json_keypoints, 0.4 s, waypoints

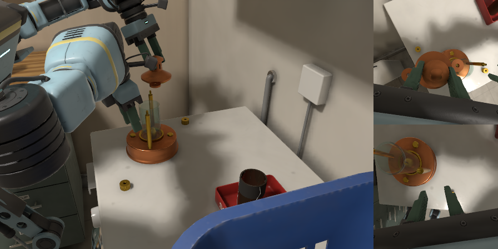R 457 -36 151, 18 13 -98, 52 -85 -2, 34. L 513 155 230, 38 -17 -91, -41 -91 0, 45. Base. Camera 553 -681 537, 5 85 -52, 100 -6 -1
{"right": {"points": [435.1, -51.4, 267.9, 442.7, -13.0, 151.2, 470.9, -59.3, 150.4]}, "left": {"points": [468.3, 175.1, 339.4, 500.3, 125.3, 230.0, 526.6, 184.7, 230.0]}, "base": [0.0, 0.0, 0.000]}

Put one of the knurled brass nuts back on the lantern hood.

{"right": {"points": [432.0, -96.8, 174.5, 420.0, -73.4, 54.3, 444.2, -122.0, 54.7]}, "left": {"points": [396.9, 104.5, 340.2, 430.5, 58.9, 230.8, 453.1, 109.7, 230.7]}}
